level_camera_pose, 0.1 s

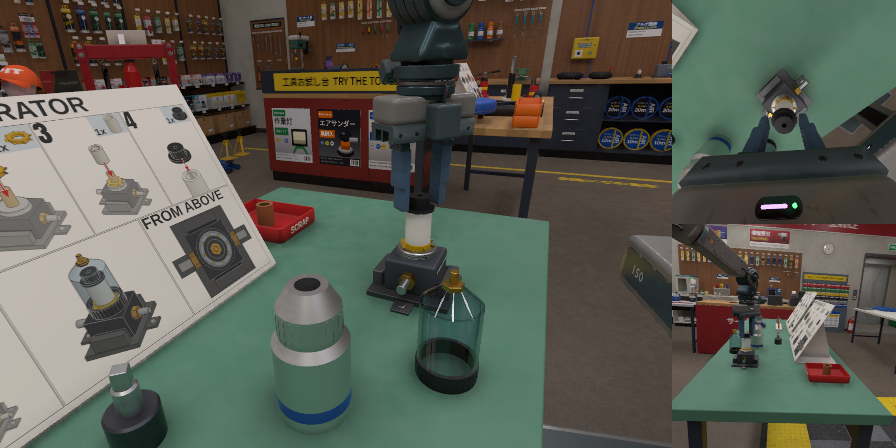R 98 155 459, 0 100 1, 91 0 42, 42. Camera 1085, -1 38 93, 100 3 0
R525539365500600501591500542042

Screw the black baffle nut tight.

R525539365500600500559500581042
